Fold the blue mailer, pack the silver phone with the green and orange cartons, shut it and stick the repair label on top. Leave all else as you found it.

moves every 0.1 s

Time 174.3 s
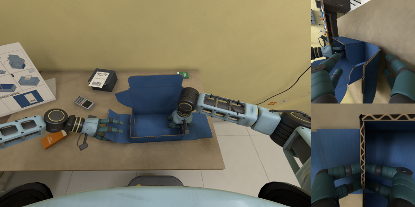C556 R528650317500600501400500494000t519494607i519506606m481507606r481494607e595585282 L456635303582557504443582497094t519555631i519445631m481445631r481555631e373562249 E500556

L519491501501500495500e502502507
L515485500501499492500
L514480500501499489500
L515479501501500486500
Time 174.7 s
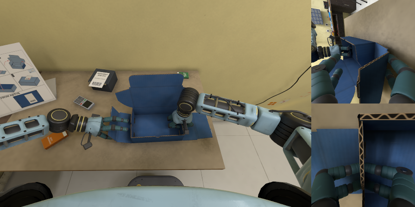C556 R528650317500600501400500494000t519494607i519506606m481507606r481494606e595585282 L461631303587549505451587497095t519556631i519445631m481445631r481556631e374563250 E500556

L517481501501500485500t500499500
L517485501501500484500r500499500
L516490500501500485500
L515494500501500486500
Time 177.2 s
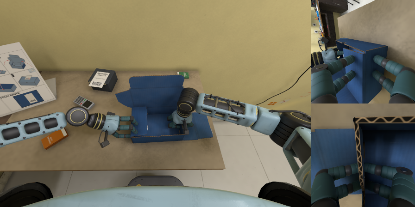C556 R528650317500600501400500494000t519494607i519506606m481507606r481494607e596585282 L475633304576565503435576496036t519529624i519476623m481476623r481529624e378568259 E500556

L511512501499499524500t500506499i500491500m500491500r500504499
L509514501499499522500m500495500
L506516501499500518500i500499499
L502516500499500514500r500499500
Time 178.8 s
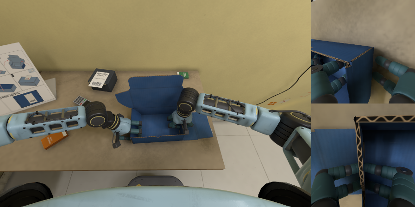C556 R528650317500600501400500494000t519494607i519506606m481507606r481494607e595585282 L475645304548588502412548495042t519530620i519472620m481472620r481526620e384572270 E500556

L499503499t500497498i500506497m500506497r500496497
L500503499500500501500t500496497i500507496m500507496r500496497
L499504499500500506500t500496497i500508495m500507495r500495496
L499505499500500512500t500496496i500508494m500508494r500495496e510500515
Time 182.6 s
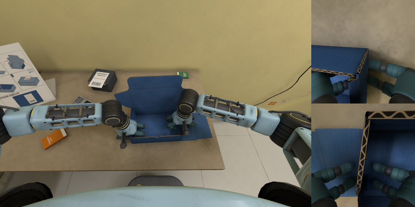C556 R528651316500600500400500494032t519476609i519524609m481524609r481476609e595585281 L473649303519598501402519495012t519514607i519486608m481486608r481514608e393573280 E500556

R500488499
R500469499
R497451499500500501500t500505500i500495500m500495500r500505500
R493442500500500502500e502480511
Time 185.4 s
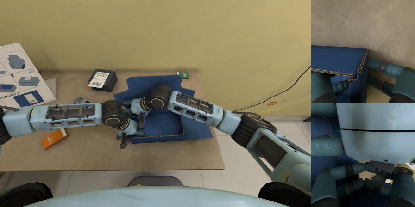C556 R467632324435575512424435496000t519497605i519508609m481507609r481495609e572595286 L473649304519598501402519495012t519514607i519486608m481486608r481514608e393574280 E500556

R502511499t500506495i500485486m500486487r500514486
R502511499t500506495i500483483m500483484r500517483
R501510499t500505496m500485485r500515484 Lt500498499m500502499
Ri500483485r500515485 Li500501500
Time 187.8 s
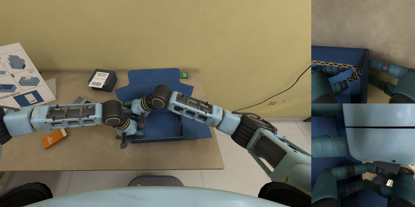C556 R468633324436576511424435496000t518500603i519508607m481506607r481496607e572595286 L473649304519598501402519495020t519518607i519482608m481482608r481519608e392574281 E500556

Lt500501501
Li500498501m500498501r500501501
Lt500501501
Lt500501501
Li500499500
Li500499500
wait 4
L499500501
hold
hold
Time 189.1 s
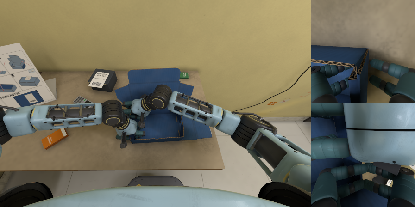C556 R468633324436576511424435496000t518500603i519508607m481506607r481496607e572595286 L473649304519598501402519495023t519520609i519480609m481480609r481520609e392574281 E500556

hold
R499500499
R499491499
R499489499
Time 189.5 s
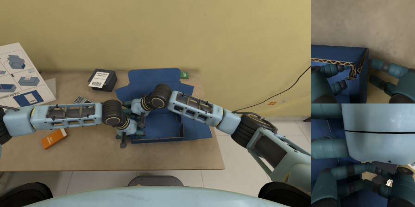C556 R468632324436576511423436496000t519499605i519508609m481506607r481496607e573595286 L473649304519598501402519495024t519520609i519480609m481480609r481520609e393574280 E500556

Rt500508495i500480484r500516485 L500500499
Ri500481482
R501497498t500509493i500481482
hold
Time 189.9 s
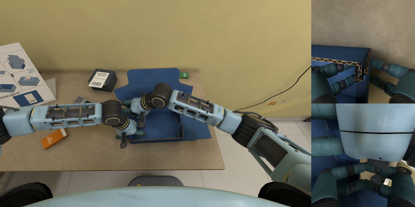C556 R468630323436576512424436496000t519498606i519507610m481506607r481496607e573594286 L473649304519598501402519495024t519520609i519480609m481480609r481520609e393574280 E500556

hold
R500500499t500507494i500483484m500486488r500514487 L500501499500500502500t500495500i500505500r500495500
Rt500504496i500487488m500491492r500510491 L500501499500500504500
Rt500501499i500492493m500495496r500505495 L499502499500500506500t500500499i500501500m500501500r500499500
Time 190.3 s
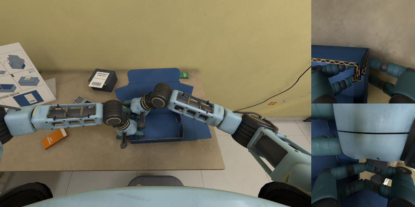C556 R468630323436576512424436496000t519497606i519507609m481506607r481496607e573594286 L473649304517599501402517495018t519517609i519482609m481480609r481517610e393574281 E500556

Rt500498501i500497497m500500499r500500499 L499502499500500506500t500497497i500507495m500509495r500493495
R501500499t500497501i500500498m500502500r500498500 Lt500492493i500514489m500516489r500487489
Rm500502500r500498500 Lt500488491i500518485m500519485r500482485
R500503499 Lt500492494i500513490m500514490r500486489
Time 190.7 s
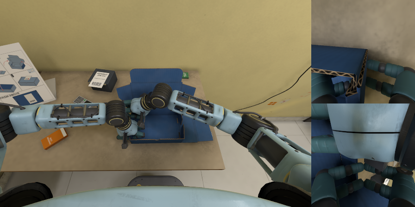C556 R468630323436575512424436496000t519495607i519508609m481509608r481493608e573595286 L472650303513599500401513494004t519512606i519491603m481490604r481510604e395574282 E500556

R500506499 Lt500491494i500510495m500512493r500487493
R500508499m500499500r500501500 Li500510496
R500507499t500503498i500492493m500492495r500508494 L501499500
R501507499t500506495i500486487m500486489r500514488 Li500510493m500512491r500487490
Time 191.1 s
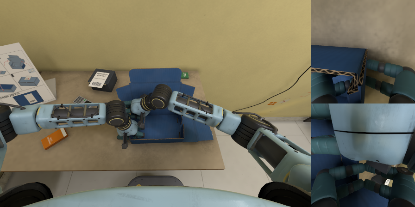C556 R468632324436575512424435496000t519497604i519508608m481507607r481495607e573595286 L472650304512599501401512494003t519511606i519491605m481490606r481510606e395574282 E500556

R500507500t500507494i500484483m500484485r500516484 Li500511492
R501507500t500505497i500486487m500487489r500513488
Rt500501500i500491492m500492493r500508492
Rt500498503i500496497m500497497r500504497
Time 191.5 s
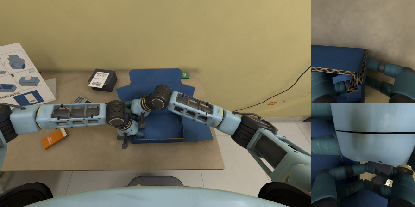C556 R468633324436576512424436496000t519498602i519508607m481506606r481496606e573595286 L472650304513599501401513494003t519511606i519491605m481490606r481510606e395574283 E500556

R500506500t500495504i500501500m500502500r500499500
Ri500499499r500500499
Rt500499501i500492493m500494494r500506493
Rt500503498i500485486m500486487r500513487
Rt500505497i500484485m500486487r500514487
R500506500t500505498i500484486m500487489r500513489
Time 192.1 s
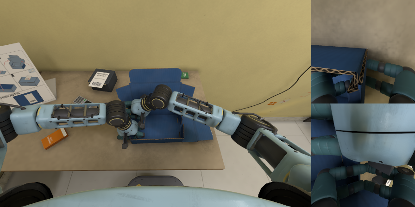C556 R468633324436576512424436496000t518498602i519508606m481506604r481496605e573595286 L472650304513599501401513494003t519511606i519491605m481490606r481510606e395574283 E500556

R500508500t500505498m500487489r500513489
R501510500t500506498i500483486m500486489r500514489e501500500 Lt500491492i500510493r500487490
R501511500
R501512500i500482486
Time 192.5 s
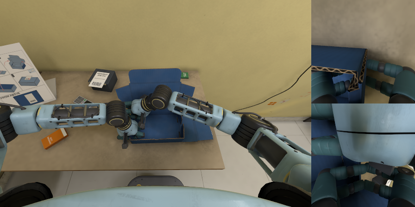C556 R468633324436576512424436496000t518499602i519508606m481506605r481496606e573595286 L472650304513599501401513494003t519511606i519491606m481490606r481510606e395574283 E500556

Ri500483486
Ri500482486
Rm500485488
Rt500506499r500514488
Ri500481486
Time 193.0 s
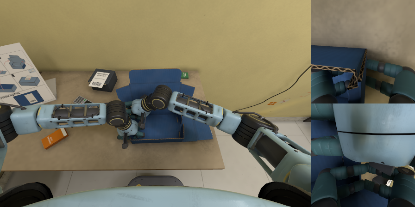C556 R468633324436576512424436496000t518500602i519508607m481506606r481497606e573595287 L472650304513599501401513494003t519511606i519491606m481490606r481510606e395574283 E500556

Lt500492493i500509493m500511491r500489491
Rr500515487 L500499500t500494495i500506496m500508494r500492494
Rt500506498i500480485m500484487 L500500500t500496496i500504497m500506496r500494496
L500501500t500497497i500503498m500505497r500495497
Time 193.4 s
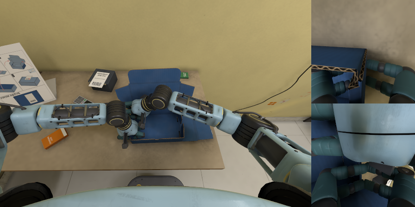C556 R468633324436576512424436496000t518500603i519509608m481506607r481497606e573595287 L472651304513599501401513495004t519511606i519490606m481490606r481510606e395575283 E500556

Ri500480484 Lt500497498i500502499m500504498r500496498
Lt500497498i500501500m500503498r500497499
Lt500498498m500502498
Li500501500r500497499
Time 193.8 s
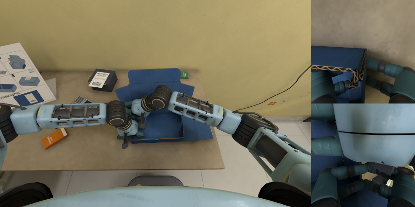C556 R468633324436576512424436496000t518500603i519509608m481506607r481497606e573595287 L472651304513599501401513495005t519512606i519490607m481489607r481511607e395575283 E500556

Lm500502499r500498499
Li500501500
Lt500498499
L500502500i500501500m500502499
R499512501 L500503500r500498500
L500504500i500500499
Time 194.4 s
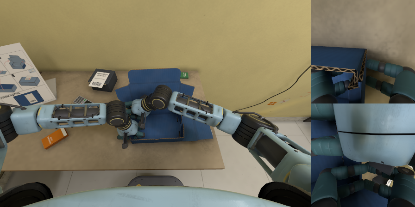C556 R468633324436576512424435496000t518500603i519509608m481506607r481497606e573595287 L472651305513599501401513495006t519512607i519490607m481489607r481511607e395575283 E500556

hold
Lr500499500
Li500501500
Rt500506498 Lt500499499
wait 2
R500499501t500505499i500481486m500486488r500514489
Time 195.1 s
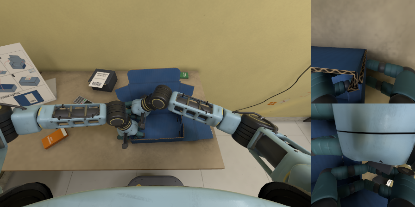C556 R468633324436576512424436496000t518500603i519509608m481506607r481497606e573595287 L472651305513599501401513495006t519511606i519489607m481489606r481511607e395575283 E500556

R503486500501500499500i500482488m500487490r500513490
R521474498501500496500t500499502i500488492m500493494r500506494
R542466496500499491500t500489503i500502497m500505499r500493499
R563472492499498483500t500483503i500512499m500513502r500484502
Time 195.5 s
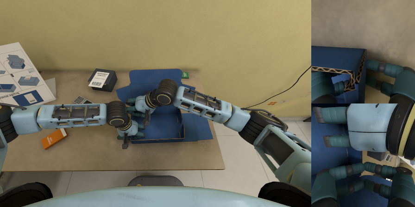C556 R476625323441580512420441496000t518493607i519508608m481508607r481494607e578592287 L473651304513599501401513495006t519511606i519489607m481489607r481511607e396575282 E500556

R574484491497497476500i500513500m500514502r500484502 Lt500499500i500501499
R578495490496497471500t500489501i500511501 Lm500502499
R580501490495497469500
R580504488494498469500t500497500
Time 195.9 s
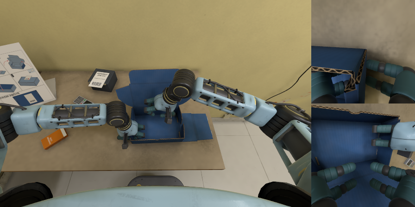C556 R502624319467594507406467495025t518480609i519520609m481520609r481480609e589583287 L472651304513599501401513495006t519511606i519489607m481489607r481511607e395575282 E500556

R579508488494498470500t500501500i500499500m500499500r500501500
R572519489495499473500t500503499i500496498m500496498r500504498
R561530490495499477500t500503500i500497500m500497500r500503500
R541540493497500484500t500502499i500496498m500496498r500504498
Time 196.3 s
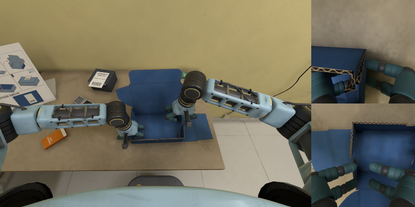C556 R525631316494600501400495495020t518482608i519518608m481518608r481482608e597579284 L472651304513599501401513495006t519511606i519489607m481489607r481511607e395575282 E500556

R522545496498500491500t500500501i500500501m500500501r500500501
R508545498
R502540498t500504501i500496501m500496501r500504501 Li500502499
R500527499t500505500
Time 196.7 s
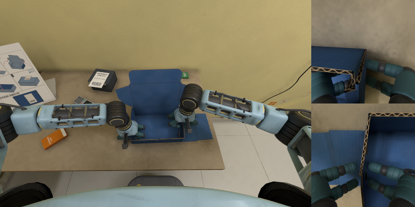C556 R529645315500600500400500495016t518484609i519516609m481516609r481484609e597582282 L472651304513599501401513495006t519511606i519489607m481489607r481511607e395575282 E500556

R499514499t500505500i500495500m500495500r500505500
R498504499t500505500i500495500m500495500r500505500
R497500499t500505500i500495500m500495500r500505500
Rt500505500i500495500m500495500r500505500 Lt500500501
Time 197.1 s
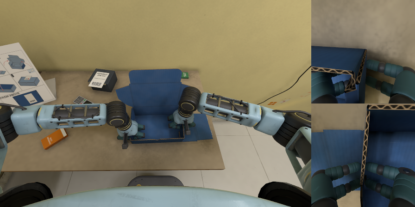C556 R528647315500600500400500495004t518490609i519510609m481510609r481490609e596584281 L472651304513599501401513495006t519511606i519489607m481489607r481511607e395575282 E500556

R498500499t500505500i500495500m500495500r500505500
Rt500505500i500495500m500495500r500505500
R499500499t500501499i500498499m500498499r500502499 Lt500499500
R499500499t500503496i500494495m500495495r500506495
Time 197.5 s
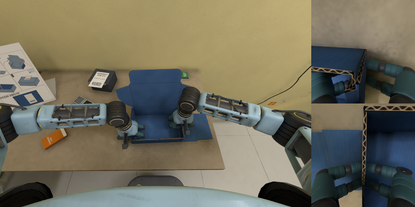C556 R528647315500600500400500495000t518492610i519508610m481508610r481492610e596584282 L472651304513599501401513495006t519511606i519489607m481489607r481511607e395575282 E500556

Rt500506494i500490491m500491491r500510491
R499501499t500507494i500489491m500490491r500511491
R499503499i500490492r500510492
R499504499m500491493e499498502
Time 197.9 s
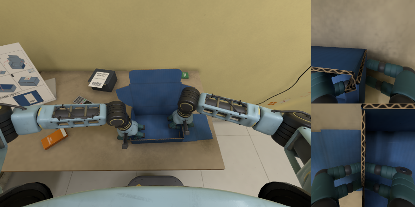C556 R527648315500600500400500495000t518493608i519507608m481507608r481493608e596584282 L472651304513599501401513495006t519511606i519489607m481489606r481511607e395575282 E500556

R500506499i500491493
R500507499
R501509499
R500509499
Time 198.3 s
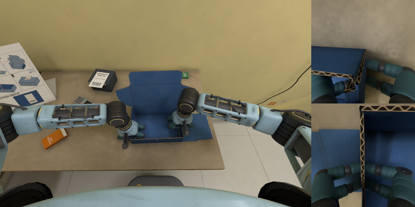C556 R527649316500600501400500495000t518494607i519507607m481507607r481494607e596584282 L472651304513599501401513495006t519511606i519489607m481489606r481511607e395575283 E500556

R501510499
hold
hold
Li500502498
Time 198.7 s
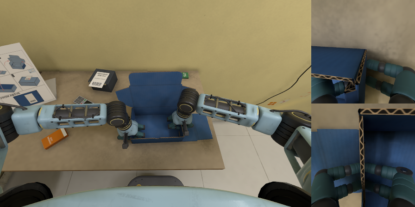C556 R527649316500600501400500495000t518494607i519507607m481507606r481494606e596584282 L472651304513599501401513495006t519511606i519489607m481489606r481511607e396575283 E500556

hold
hold
R501509499t500507495i500489491m500489492r500511492
R501510499i500488491m500488492
hold
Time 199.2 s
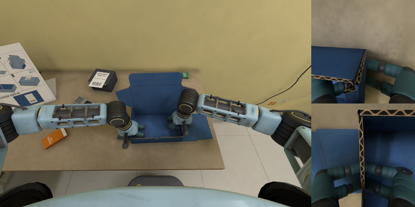C556 R527650316500600501400500495000t518494606i519506606m481507606r481494606e595584283 L472651304513599501401513495006t519511606i519489606m481489606r481511607e396575283 E500556

hold
hold
Lt500497498i500505496m500505497r500496498
L500502500t500496497i500507495m500507496r500494497
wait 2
R501507499t500506497i500491494m500491495r500509495 L500502499
R501506499t500502499i500497498m500497498r500503498
R500504499t500499500i500501500m500501500r500499500
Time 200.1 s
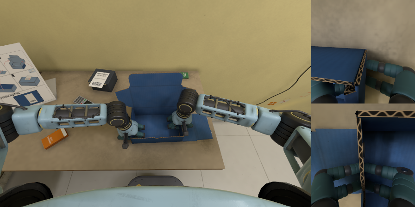C556 R527650316500600501400500495000t518493606i519507606m481507606r481493606e595584283 L472651304513599501401513495004t519511605i519490606m481490606r481510606e396575283 E500556

R500500499t500497500i500503500m500503500r500497500
R500482499t500495500i500505500m500505500r500495500
R499462499t500499502i500500501m500500502r500500502
R495447500500500501500t500506498i500491496m500492497r500508496
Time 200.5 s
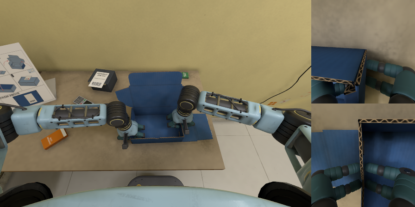C556 R527643315500600501400500495004t518490607i519510607m481510606r481490607e596583282 L472651304513599501401513495004t519511605i519490606m481490606r481510606e395575282 E500556

R489445501501500503500t500511493i500484489m500485490r500515490
R475455505502500510500t500511491i500484487m500485487r500516487
R461467508503501517500t500509493i500486489m500486489r500514489
R450477511504501522500i500486488m500486488
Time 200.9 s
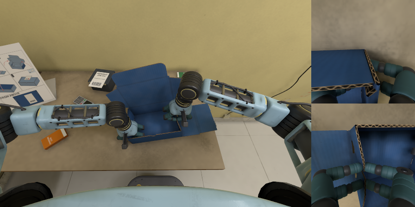C556 R518629318489599503401489495000t518492607i519508608m481508608r481493606e595579285 L472651304513599501401513494004t519511606i519491605m481492605r481512607e395575282 E500556

R445483511505501525500i500485486m500485486r500514488 Li500505498m500504499r500492496
R442486511506501526500i500483482m500484482
R439490510506501527500 Lt500496498i500505498m500502499r500489493
R437495507505501526500t500506497i500488488m500482479
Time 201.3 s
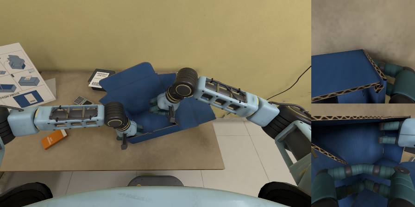C556 R500624322462592509407463496000t518496604i519503604m481505607r481496602e591583286 L472651304514599501401515493004t519511606i519491605m481492605r481512608e394575281 E500556

R439499505504501524500t500507496i500489491m500485484r500513493 Li500506497
R442502504502501523500m500486487r500512494 L501502500m500505496r500492494
R444505502502501522500t500508496e477519498 Li500506496
R451507501502501517500t500509495i500487488m500485486r500512493
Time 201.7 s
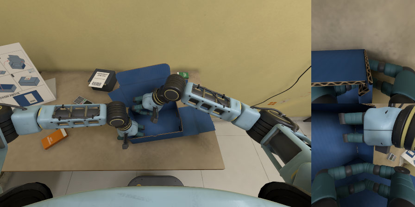C556 R480624323441580511419441496000t518495605i519504607m481506608r481497604e582589286 L472651304513599501401513494004t519511606i519490605m481492605r481512608e395575282 E500556

R460509500502501511500t500509494i500486487r500512492
R476507499i500485485m500484484r500512491 Lr500492495
R488505499i500486485m500485484
R497502499t500506496i500490490m500489489r500507495
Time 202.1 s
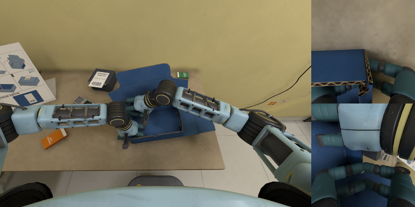C556 R471626324436576512423436495000t518495606i519505608m481506609r481497604e577592287 L472651304512599501401512494004t519511606i519490605m481492605r481512608e396575283 E500556

R500501499500500501500t500502498i500495494m500493493r500503498
Rt500499500i500499497m500498496r500499501
Rt500496502i500503500m500502499r500495503
hold
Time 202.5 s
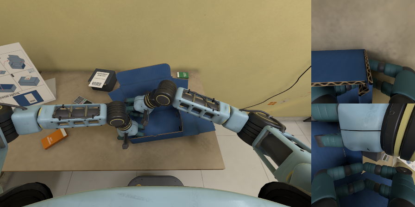C556 R471627323436575512424436496000t518493607i519507608m481508608r481494605e577592286 L472651304512599501401512494004t519511606i519490605m481492605r481512608e396575283 E500556

L500500499500500500500
Rt500500501
Rt500501500i500499500m500499500r500500501
Rt500502500
Ri500498500r500501500
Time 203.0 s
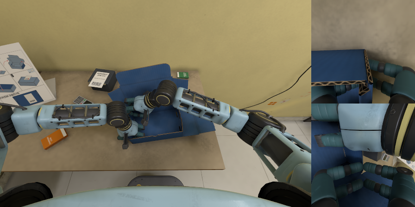C556 R471627323435575512424435496000t518493608i519507608m481508608r481492607e577592286 L472651303512599501401512494004t519511606i519490605m481492605r481512608e395575282 E500556

R498502499t500505497i500493496m500494496r500507496 Lt500495497i500509493m500508493r500489493
R491509499t500509494i500487490m500487490r500513490 L501501500t500492494i500512489m500512489r500485489
R485516498t500511491i500484485m500484486r500516486 L501502500i500513489
R487517498t500507494i500489490m500489491r500510491 Lm500512489
